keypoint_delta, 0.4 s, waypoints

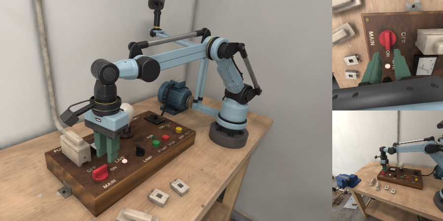R -120 339 438, 0 100 0, -87 0 50, 27. Camera 1340, 4 42 91, 100 -9 0

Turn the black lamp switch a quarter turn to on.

R541497546505500531494500474
